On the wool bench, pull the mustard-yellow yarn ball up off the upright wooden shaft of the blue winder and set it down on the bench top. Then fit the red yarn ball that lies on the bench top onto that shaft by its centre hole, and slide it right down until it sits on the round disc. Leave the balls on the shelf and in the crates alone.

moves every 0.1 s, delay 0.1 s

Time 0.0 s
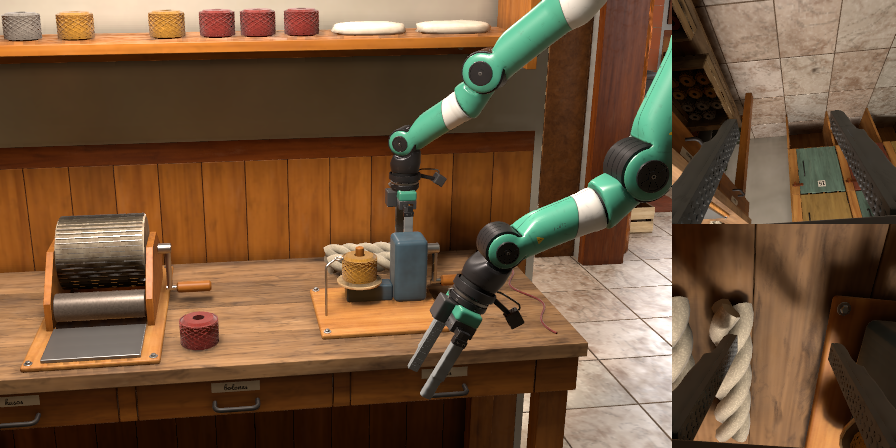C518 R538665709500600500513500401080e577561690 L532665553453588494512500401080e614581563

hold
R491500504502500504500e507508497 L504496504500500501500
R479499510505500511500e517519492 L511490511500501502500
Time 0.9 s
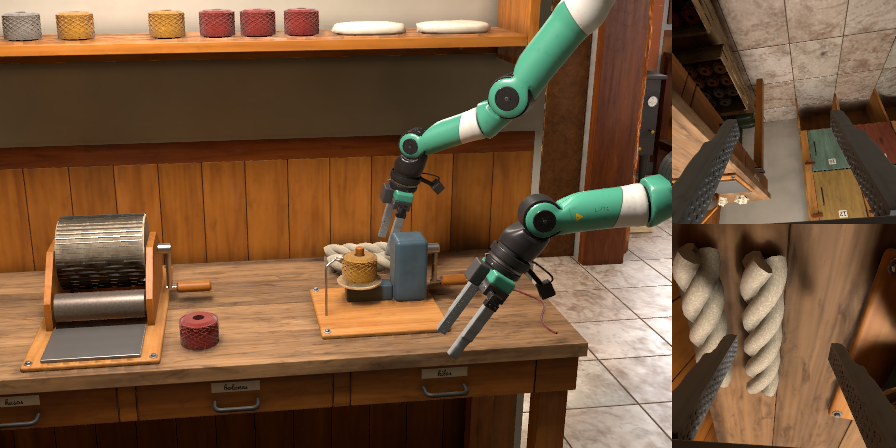C518 R528663714471595514510517402080e594575682 L548650569442581496506499400080e642585566

R505486498506500512500 L541463541500507510500
R507484497506500511500 L538466539500506509500
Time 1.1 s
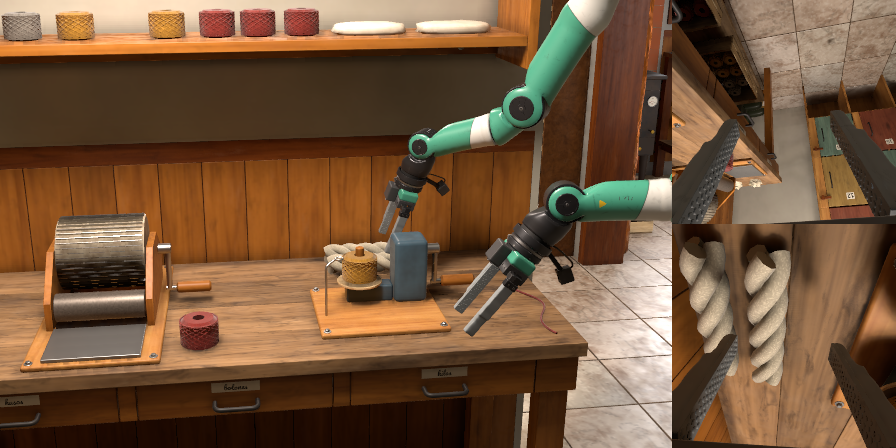C518 R528661713465592517509521403080e600579679 L555644576437578498502499400080e652584564

R510483495505500510500 L532472531501504507500
R511482494504500510500 L524479524501503505500
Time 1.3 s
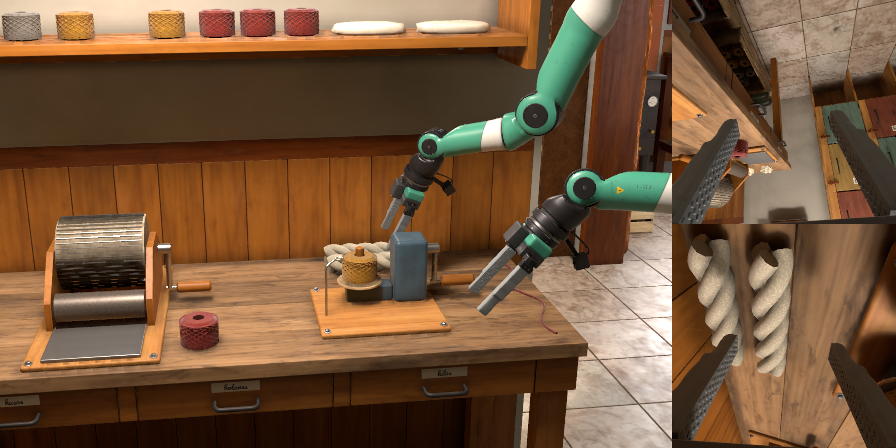C518 R530658713459589520507525403080e606581676 L561639582434575500499499400080e657583559

R512481494504500509500 L514487515501502503500
R512481494504500508500 L507493508
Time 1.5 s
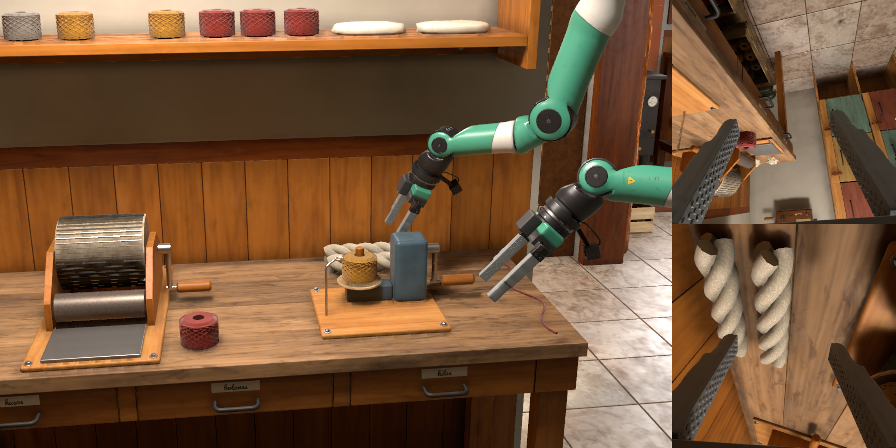C518 R532655712455586522506527404080e612583673 L564636585432573501498500400080e659582556

R512482494504500507500
R511483494503500506500
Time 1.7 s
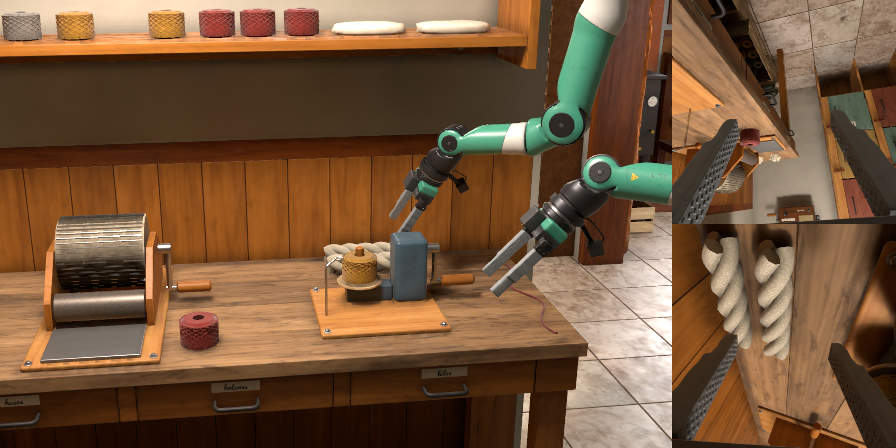C518 R534651711451584524505530405080e617584670 L565635585432573502498500400080e659582555

R510485495502500505500
R508487496502500504500
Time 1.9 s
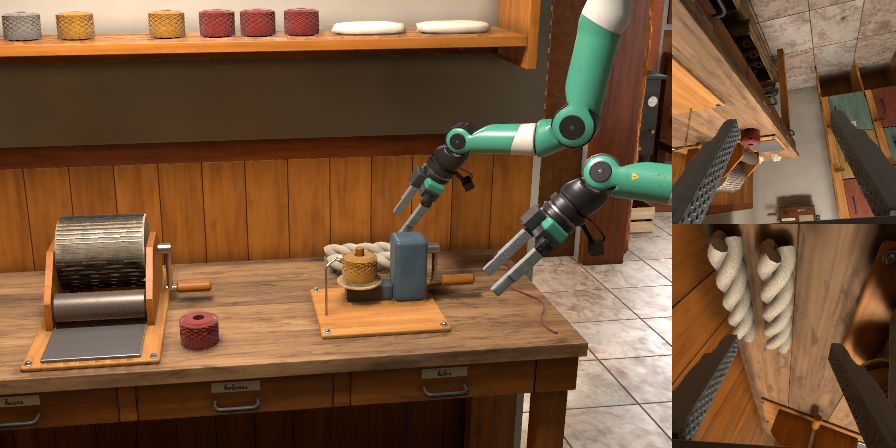C518 R536649710448582525504531405080e621585668 L565635585432573502497500400080e659582555

R506491497501500503500
hold
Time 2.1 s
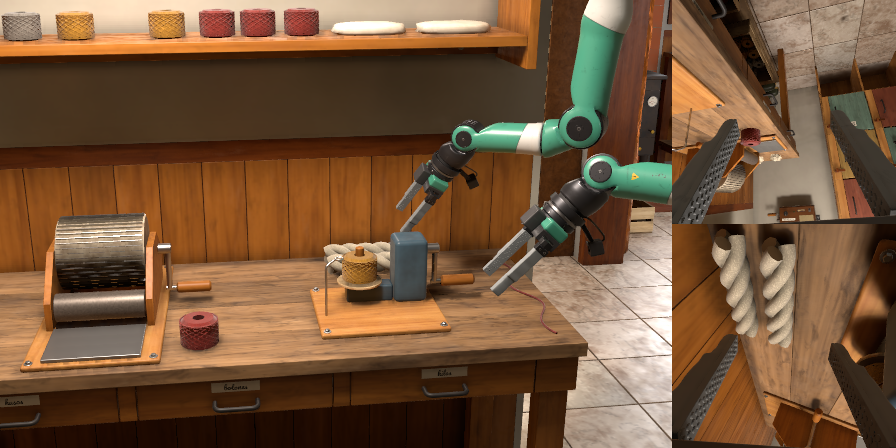C518 R537647709447581526503532405080e624585667 L565635585432573502497500400080e659582555

hold
hold
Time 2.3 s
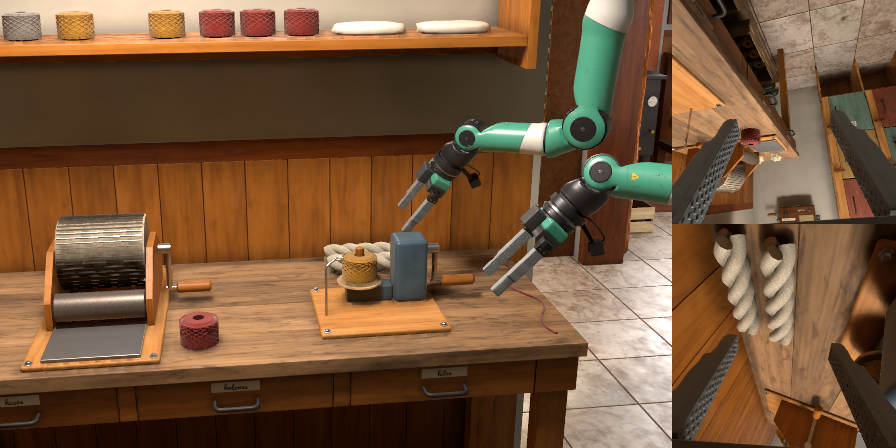C518 R538646709446580526503532405080e624585667 L565635585432573502497500400080e659582555

hold
B500501498
B502503493
B504505486
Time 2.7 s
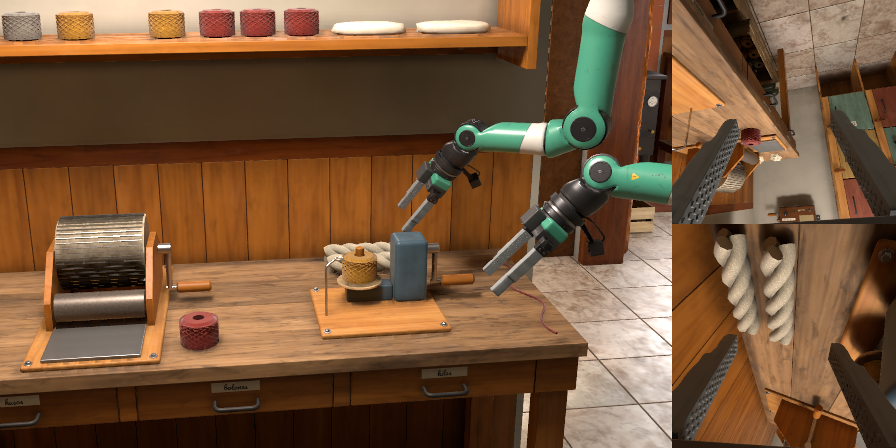C518 R538646709446580526502532405080e625585666 L565635586432573502497500400080e659582555

B506508479
B508511472
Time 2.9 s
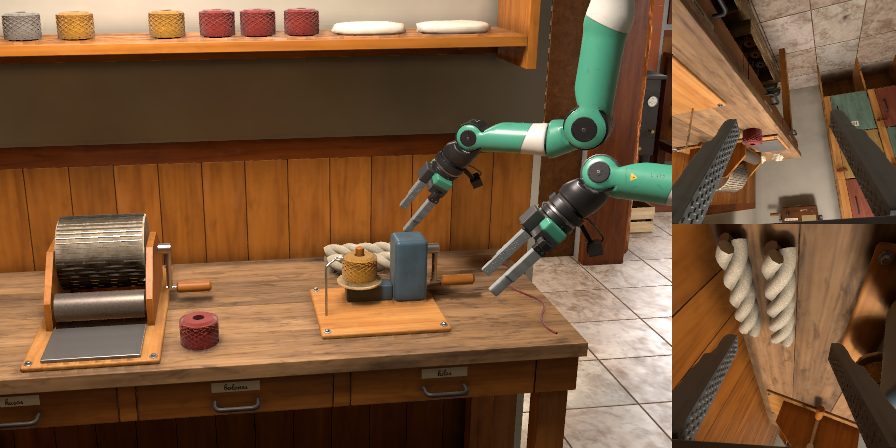C518 R539646710447580527500532405080e625585665 L563635586432573503495500400080e656582553

B510514464
B512516457
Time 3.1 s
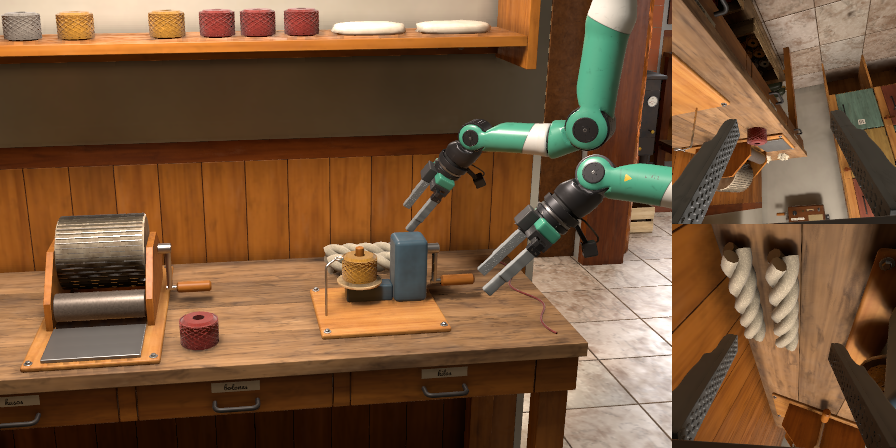C518 R542646711448580529496532405080e626585663 L560635586432573506491500400080e651582549

B514518451
B516521446
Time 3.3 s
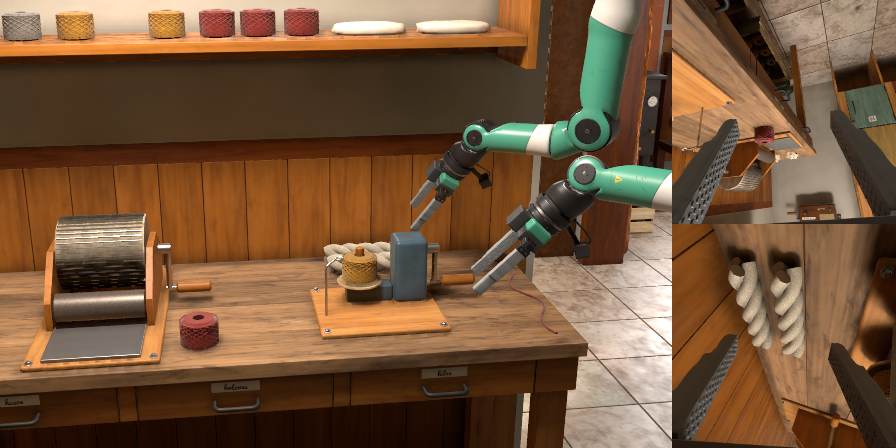C518 R546646713450580532490532406080e627585659 L557635587433573511484500401080e645582544

B517523440
B519525435
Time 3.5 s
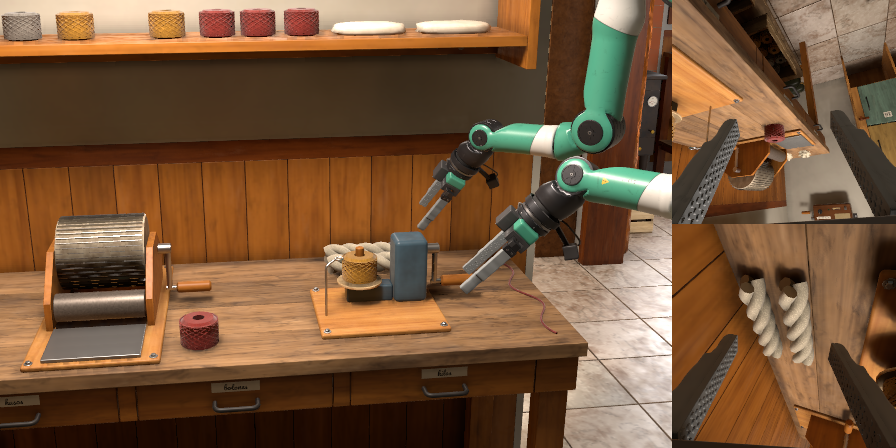C518 R551646715453580536483532407080e628585654 L552635589434573516476500403080e636582538

B520526430
B522528425
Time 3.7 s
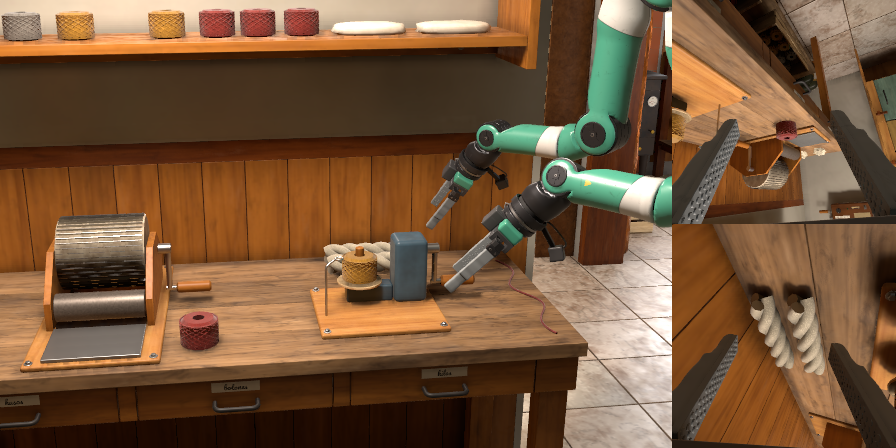C518 R558646717456580541474532409080e628585649 L546635591436573522467500406080e625582532

B523529421
B524530418
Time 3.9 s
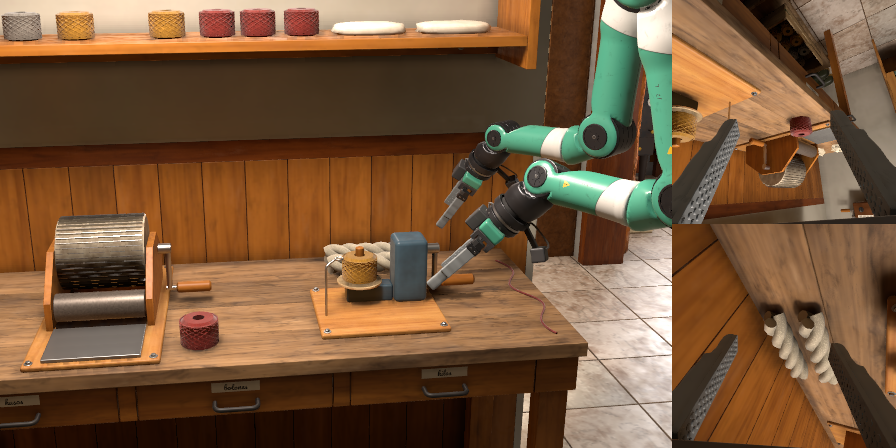C518 R566646718461580545464532412080e628585643 L541635594438573529457500410080e611582527

B525531415
B526532413
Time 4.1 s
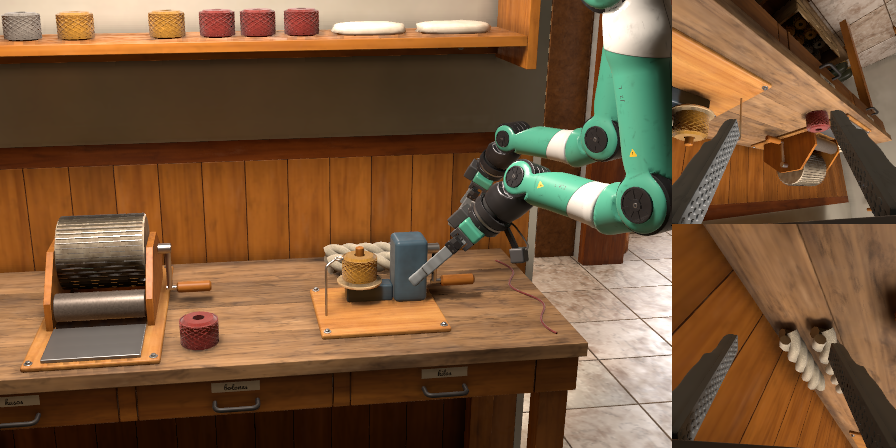C518 R574646718467580549454532417080e627585636 L535635598442573536447500415080e597582523

B526533412
B526533411
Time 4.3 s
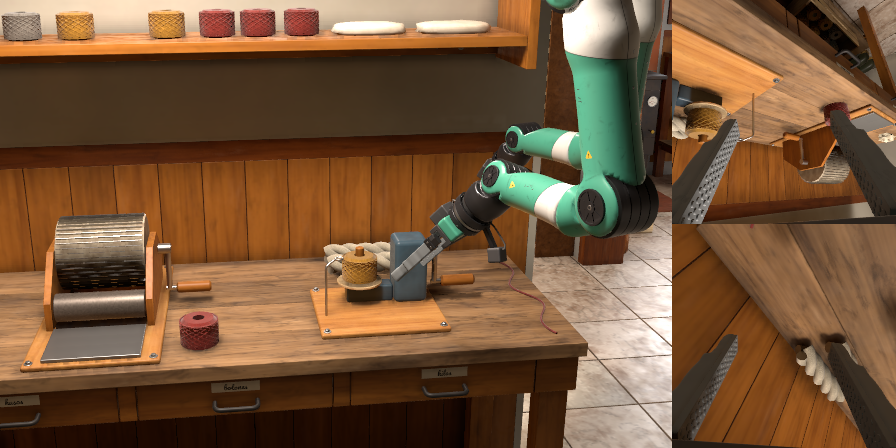C518 R583646718473580553444532423080e625585629 L529635604447573543436500423080e581582521

B527533410
B527533410
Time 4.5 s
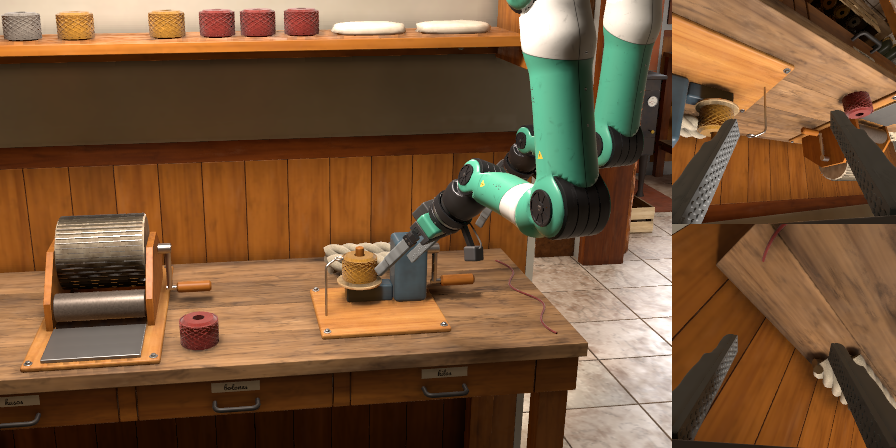C518 R592646715480580556435532431080e623585623 L524635610453573550427500432080e565582521

B526533412
B526532413
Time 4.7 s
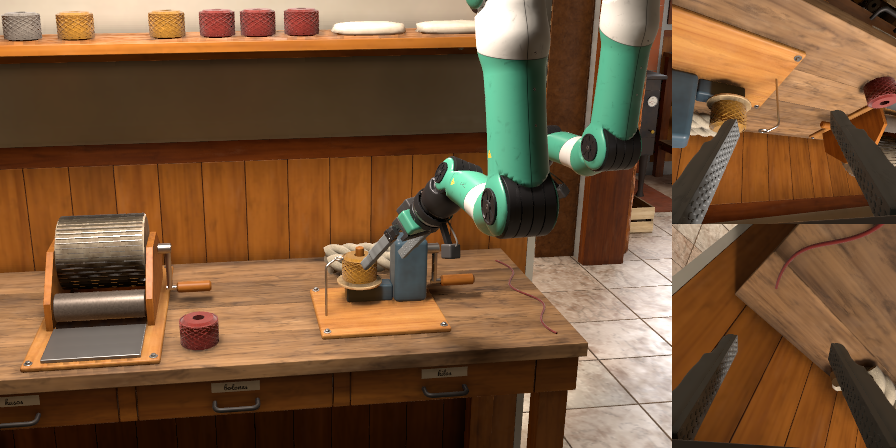C518 R601646713487580558426532440080e619585617 L519635616460573555419500441080e549582523

B525531415
B525530417
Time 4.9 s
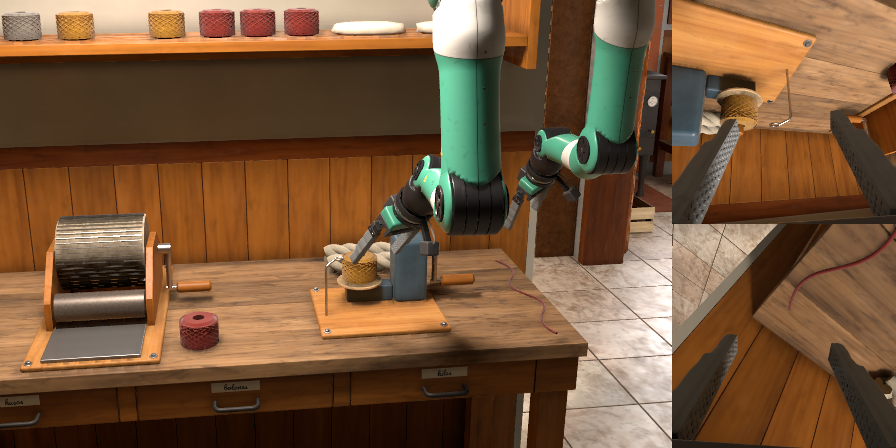C518 R609646709495580559420532450080e615585611 L516635623467573560412500452080e534582527

B523529421
B522528424
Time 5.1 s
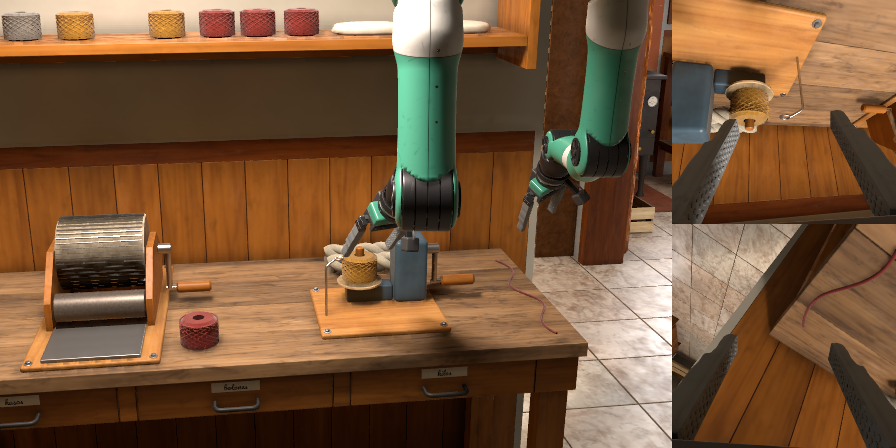C518 R616646704502580559414532460080e611585607 L513635630474573563407500463080e520582533

B521527429
B519525433
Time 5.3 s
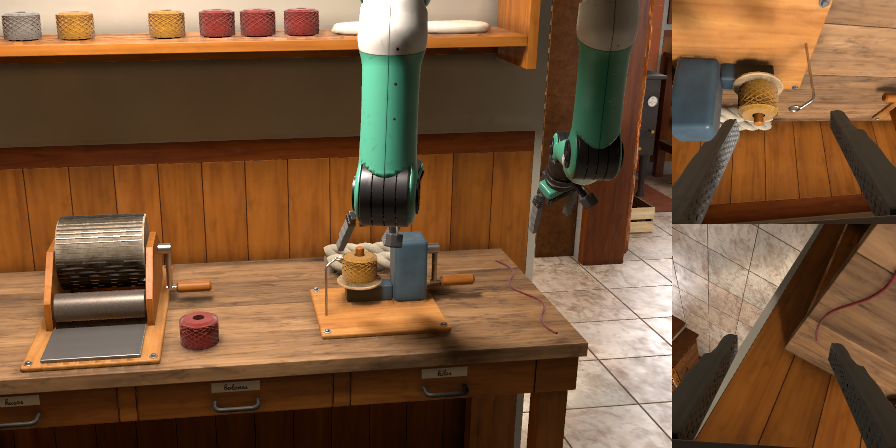C518 R622646699508580559410532469080e606585603 L512635637481573566404500473080e509582539

B518523438
B516521444
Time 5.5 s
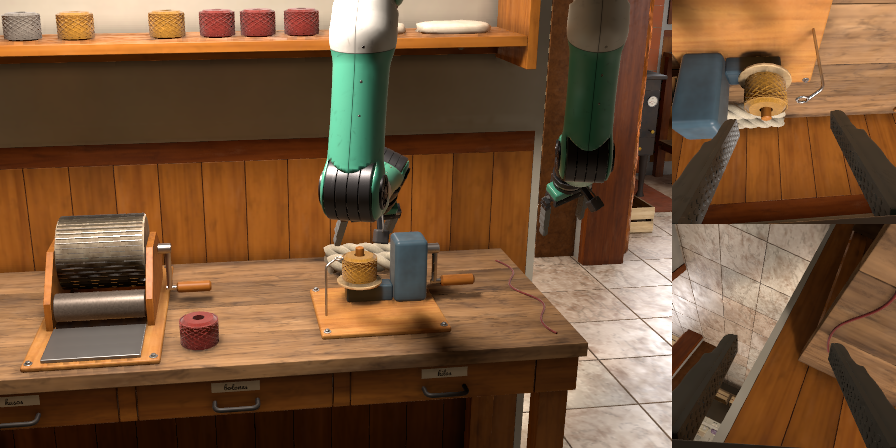C518 R626646694514580558408532478080e602585600 L511635643488573567402500482080e499582545

B514519450
B512517457
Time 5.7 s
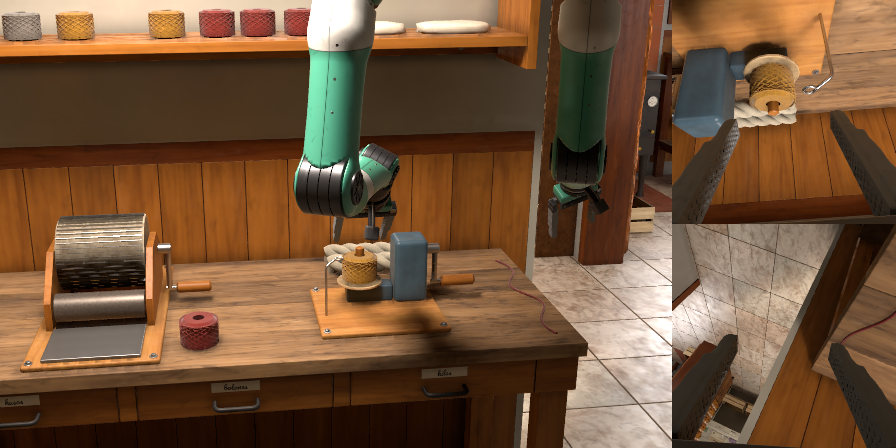C518 R630646690518580557406532485080e599585598 L511635648493573568401500490080e492582551

B510514463
B508511470
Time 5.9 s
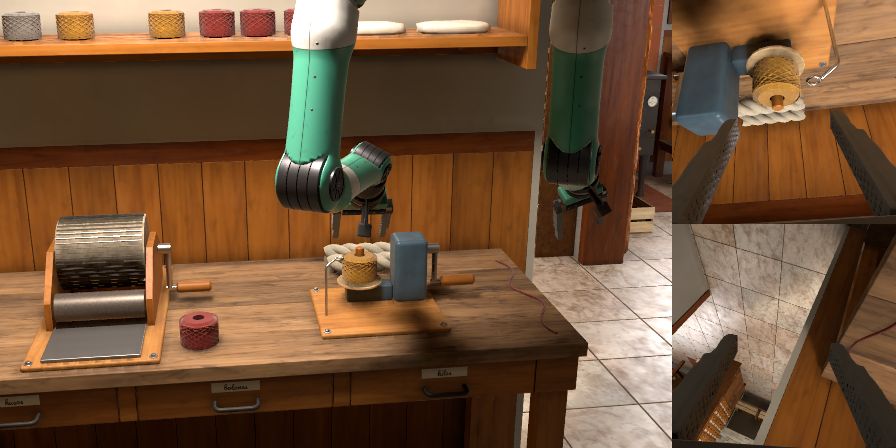C518 R632646687522580555406532491080e596585597 L511635651497573568400500496080e487582556

B506509477
B505506484
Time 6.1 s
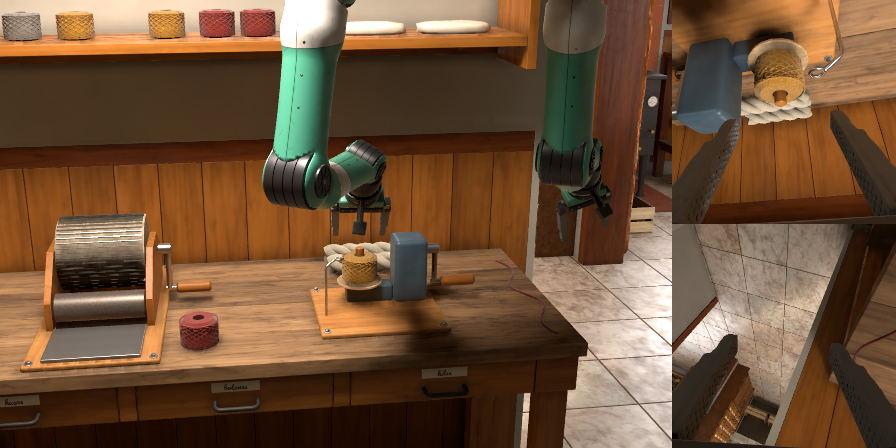C518 R634646684524580554405532495080e594585596 L512635654500573568400500500080e483582559

B503504491
hold
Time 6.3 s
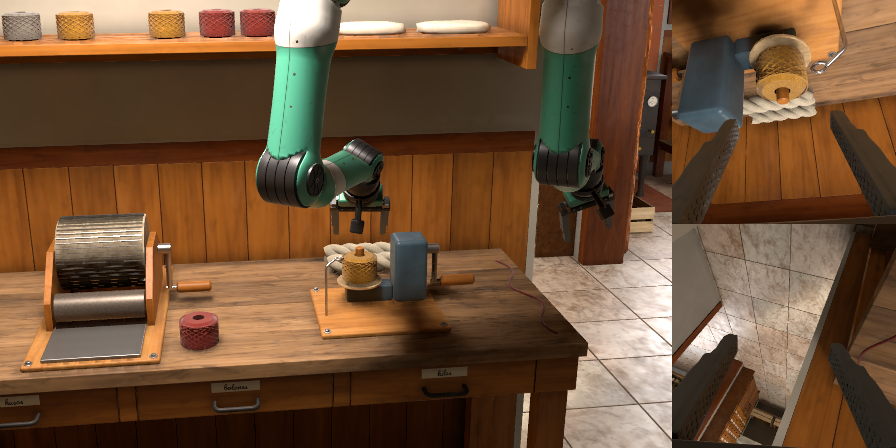C518 R635646683525580554405532497080e593585596 L512635655501573568400500502080e482582560

hold
hold
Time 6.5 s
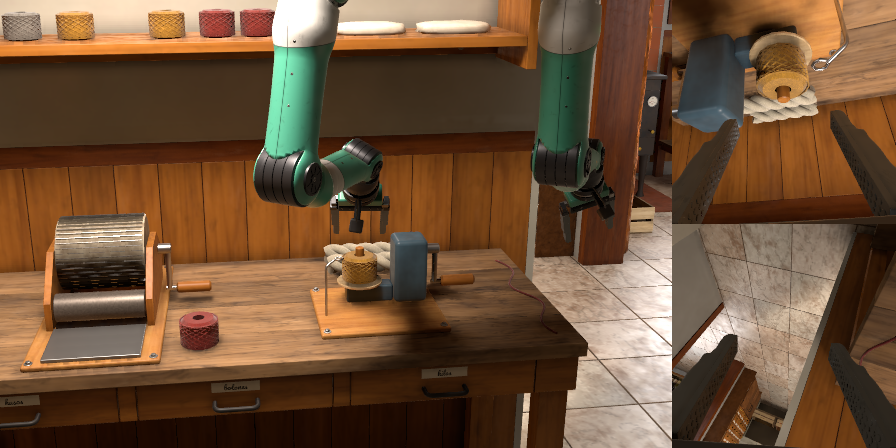C518 R635646683525580554405532497080e593585596 L512635655501573568400500502080e482582560

hold
hold
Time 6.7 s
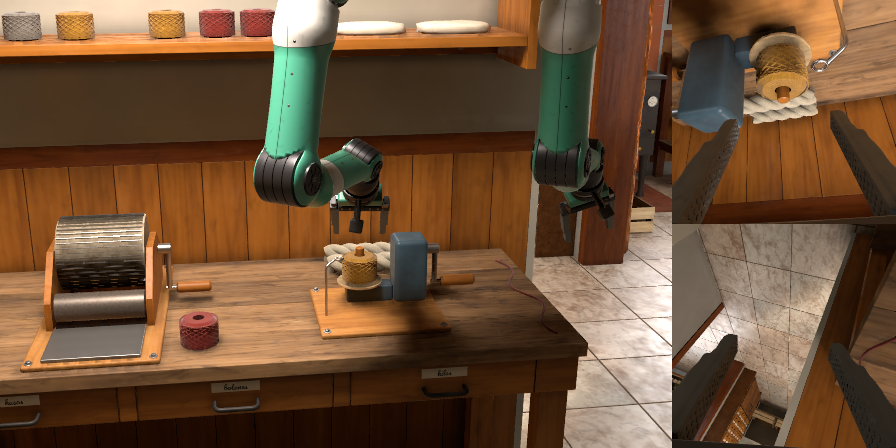C518 R635646683525580554405532497080e593585596 L512635655501573568400500502080e482582560

L500509507499500500500
L501520515498499500500
L502533525495499500500
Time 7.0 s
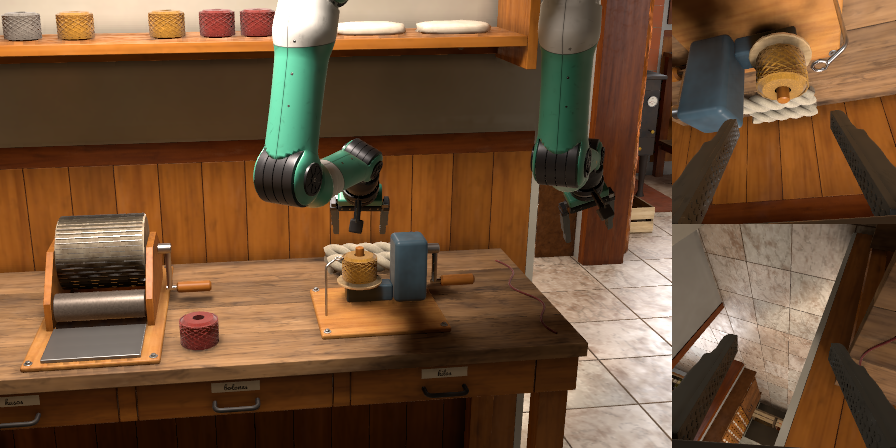C518 R635646683525580554405532497080e593585596 L512637656501573568400500502080e484582562

L503541531494498500500
L502544534494498500500
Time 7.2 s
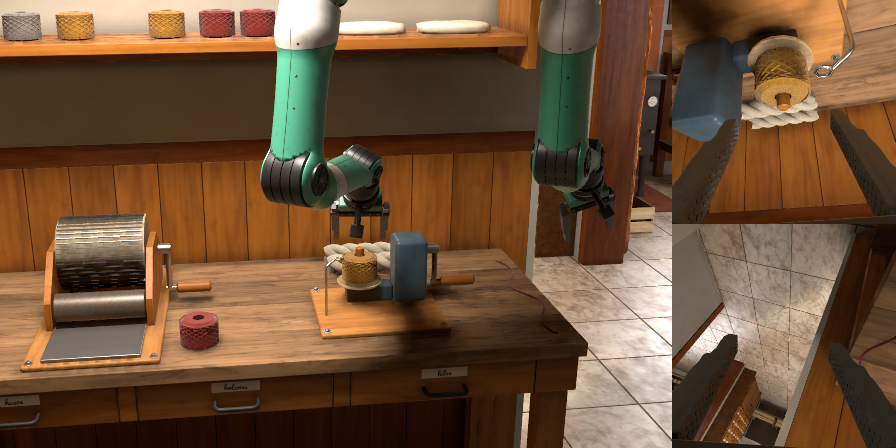C518 R635646683525580554405532497080e593585596 L512642660501575566400500501080e487584568

L501544534495498500500
L500541531
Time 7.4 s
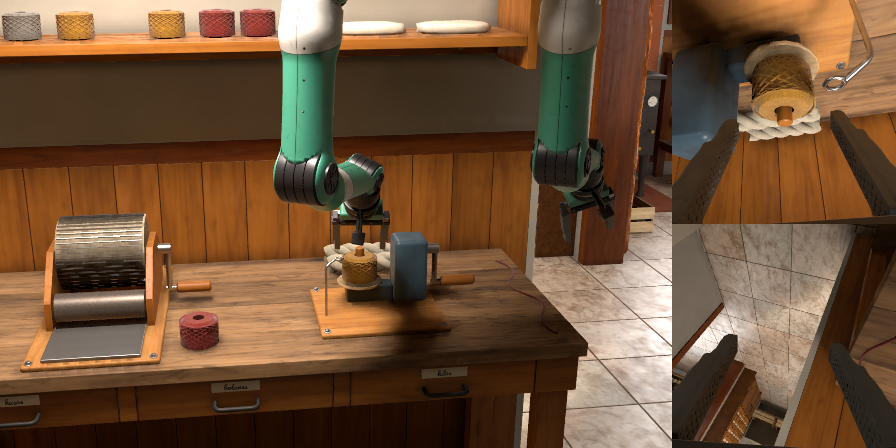C518 R635646683525580554405532497080e593585596 L512650666500577563400500500080e491585575

L500537528498500500497
L500530523
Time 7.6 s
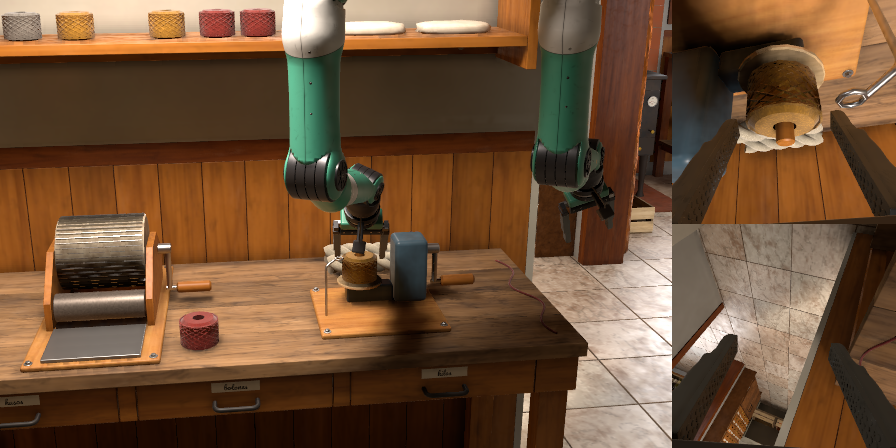C518 R635646683525580554405532497080e593585596 L512657672500579562400500499080e494585582

L500523518499500500497
L500514510
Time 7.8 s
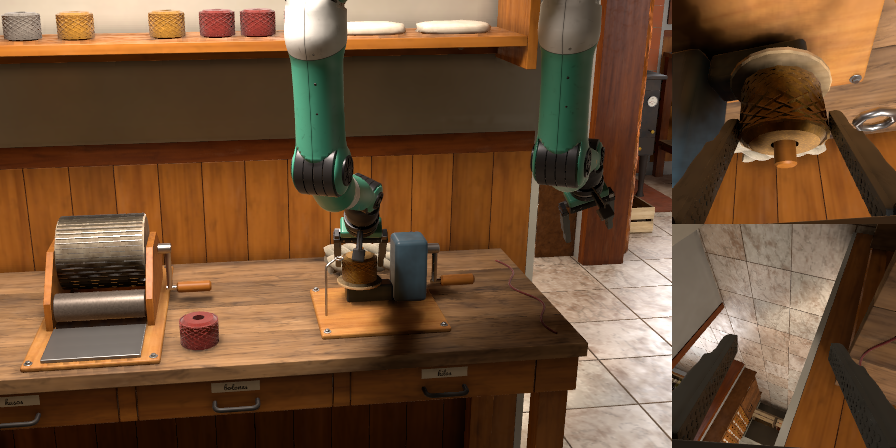C518 R635646683525580554405532497080e593585596 L512662676500579562400500500075e496585588

L500507505500500500497
L500502501
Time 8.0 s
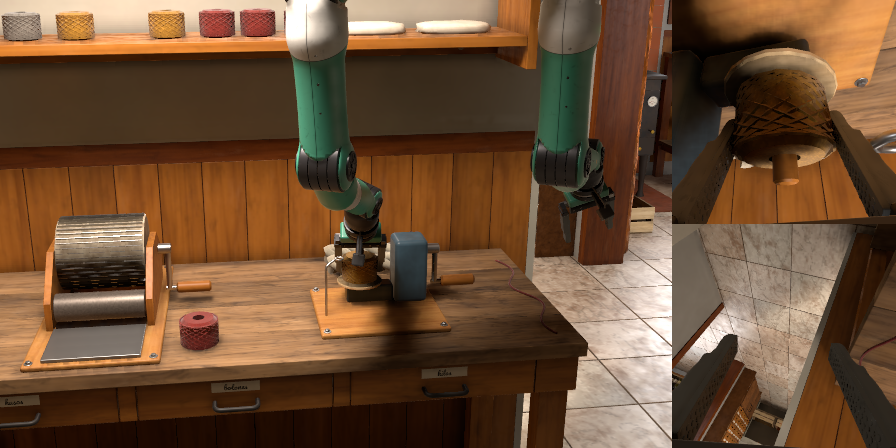C518 R635646683525580554405532497080e593585596 L512665678500579561400500500072e496584590

L500500500500500500497
hold
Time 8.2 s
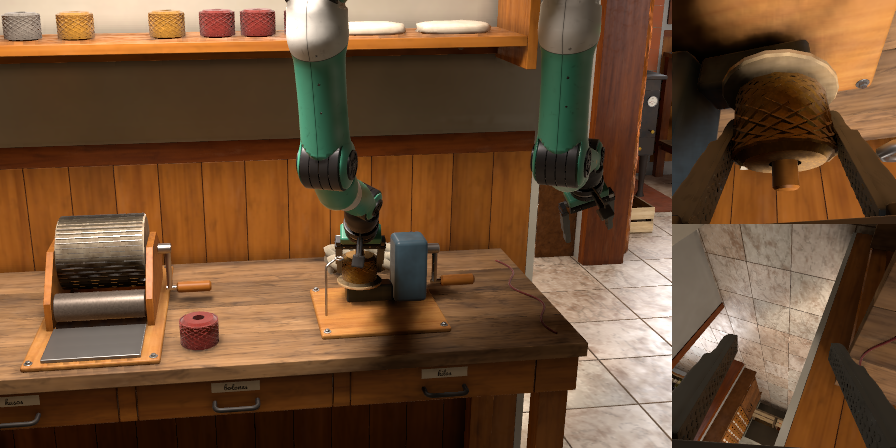C518 R635646683525580554405532497080e593585596 L512665678500579562400500500071e496584590

L500498500
L500491500500500500497
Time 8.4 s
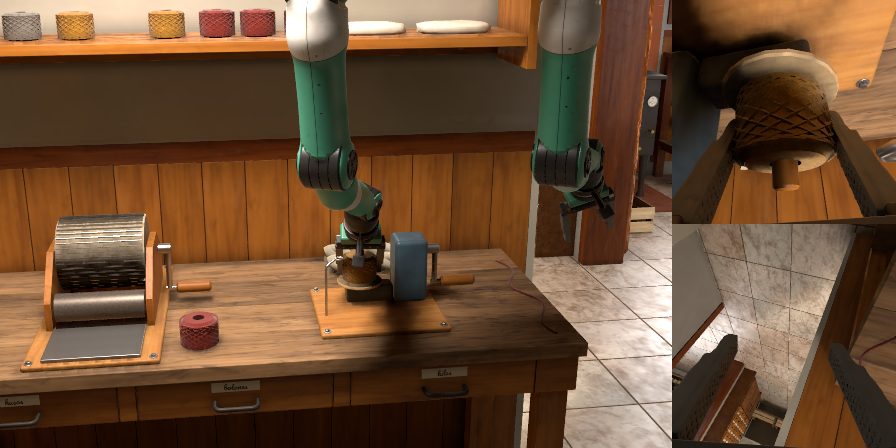C518 R635646683525580554405532497080e593585596 L512665678500579561400500500069e496584590

L500481500
L500470500
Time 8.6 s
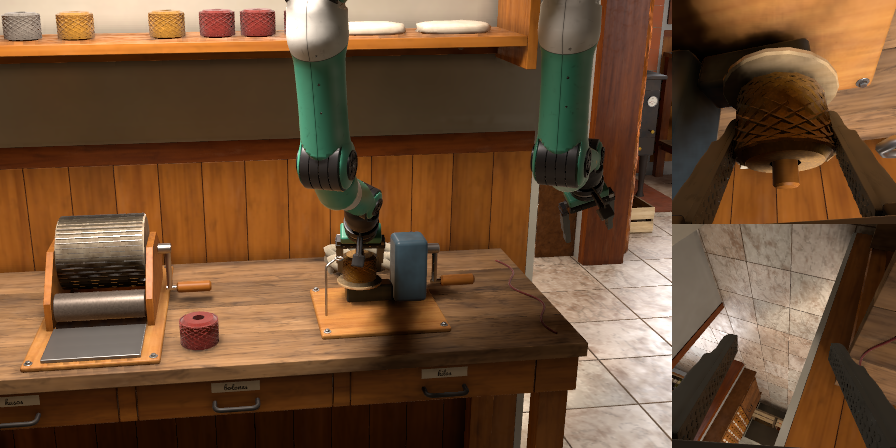C518 R635646683525580554405532497080e593585596 L512663678500579561400500500068e496584589

L500463500500500500497
L500460500
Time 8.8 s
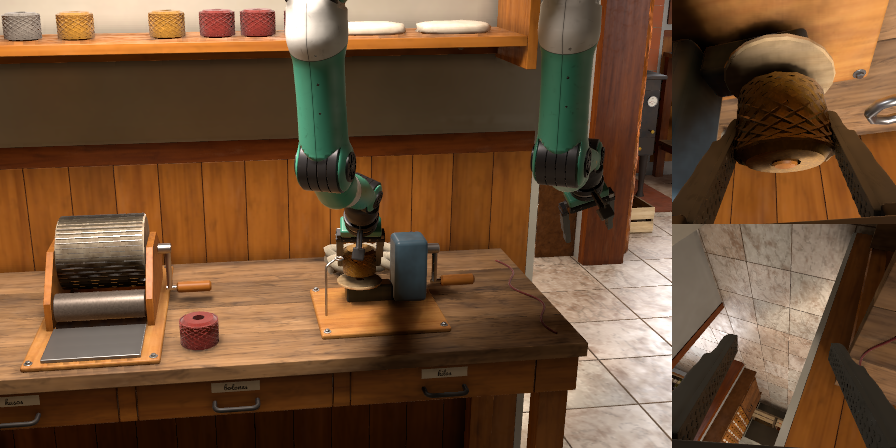C518 R635646683525580554405532497080e593585596 L512658678500579561400500500067e495585586

L500461500
L500467500
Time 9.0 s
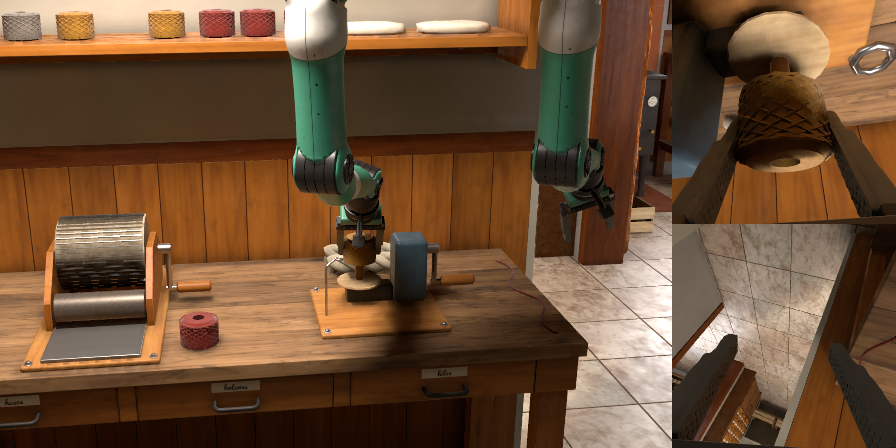C518 R635646683525580554405532497080e593585596 L512651678500579561400500499066e494585584

L500475500501500500497
L500486500
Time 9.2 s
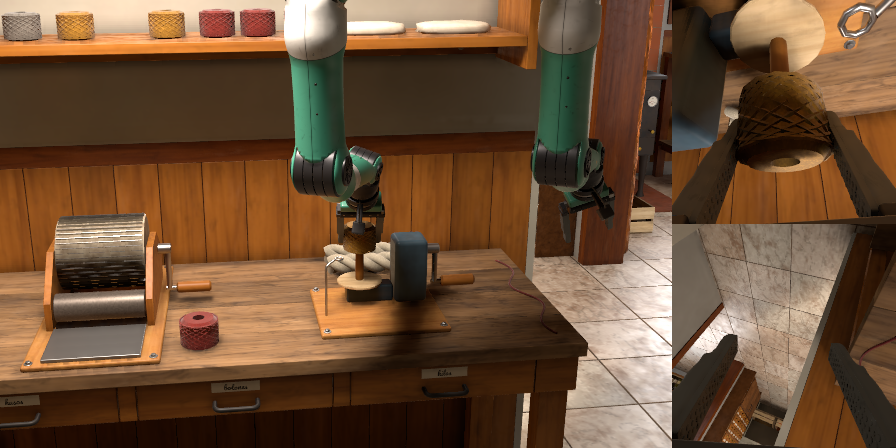C518 R635646683525580554405532497080e593585596 L512646678500579561400500500065e494585583

hold
L500498501
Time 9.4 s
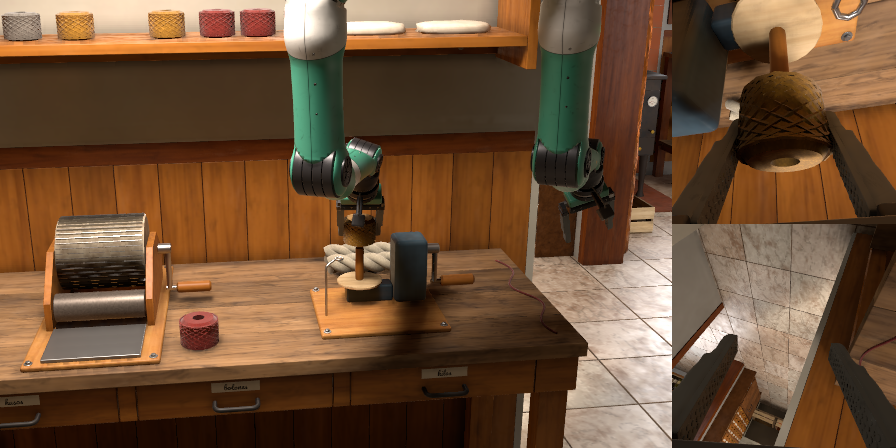C518 R635646683525580554405532497080e593585596 L512643678500579562400500500064e494585582

L500499501501500500497
hold
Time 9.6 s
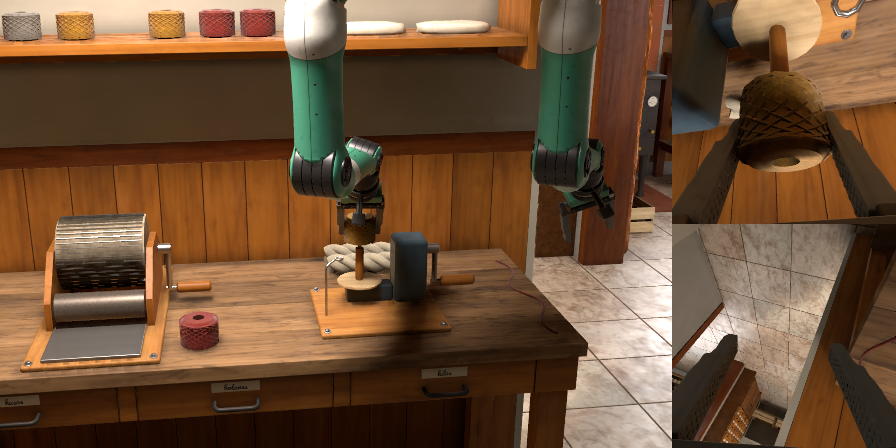C518 R635646683525580554405532497080e593585596 L512643678500579562400500500063e494585582

hold
hold
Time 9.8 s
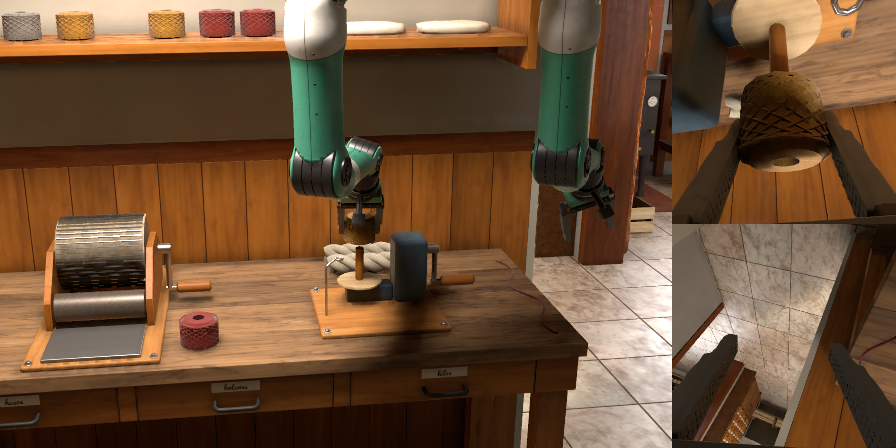C518 R635646683525580554405532497080e593585596 L512643678500578562400500500062e494585582

L490496496
L478491491501500500500
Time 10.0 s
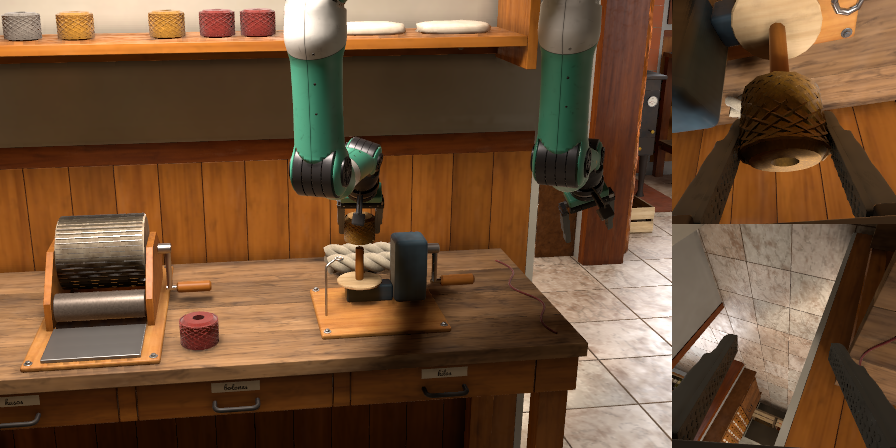C518 R635646683525580554405532497080e593585596 L512643678500578563400500500062e494585582

L462491482
L451495474500500500500
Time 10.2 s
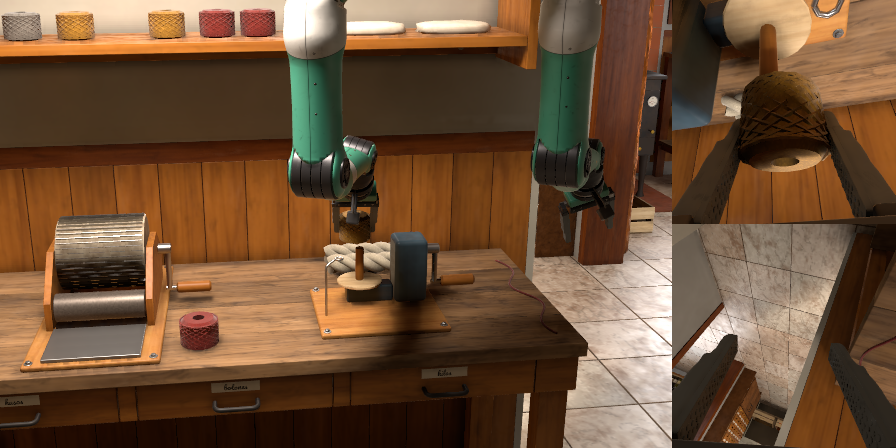C518 R635646683525580554405532497080e593585596 L507641675500578563400500500062e492585578

L444504468499499501500
L442513465
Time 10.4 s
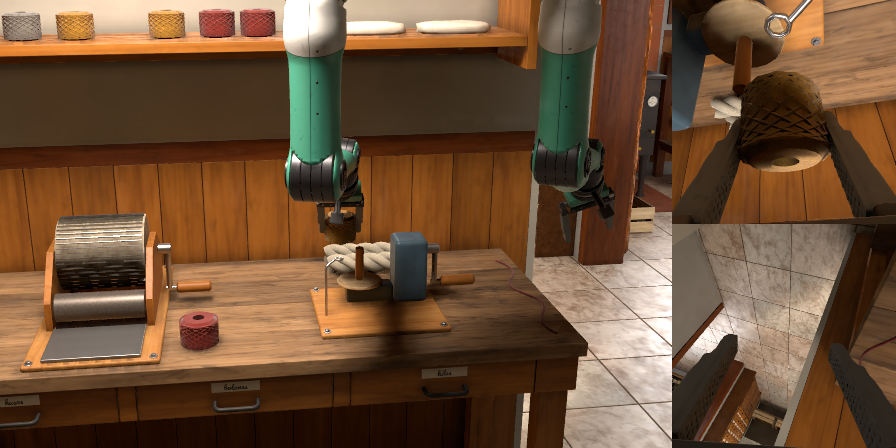C518 R635646683525580554405532497080e593585596 L497641670500578563400500500062e492585572

L444525464499499501500
L448535465499499500500
